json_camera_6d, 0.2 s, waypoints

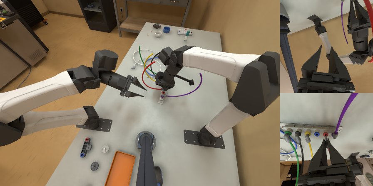R 157 -24 630, -27 52 81, -1 84 -55, 9. L 15 -2 470, 91 38 13, 39 -92 1, 28. Camera 599, -1 -53 -85
{"right": {"position": [0.157, -0.024, 0.630], "rotation": [0.961, 0.159, 0.224, -0.011, 0.837, -0.546], "gripper": 0.009}, "left": {"position": [0.015, -0.002, 0.470], "rotation": [-0.124, -0.043, 0.991, 0.385, -0.923, 0.008], "gripper": 0.028}}

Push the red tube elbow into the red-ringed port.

{"right": {"position": [0.156, -0.024, 0.634], "rotation": [0.964, 0.157, 0.217, -0.012, 0.835, -0.551], "gripper": 0.000}, "left": {"position": [0.015, -0.001, 0.470], "rotation": [-0.124, -0.042, 0.991, 0.385, -0.923, 0.009], "gripper": 0.028}}
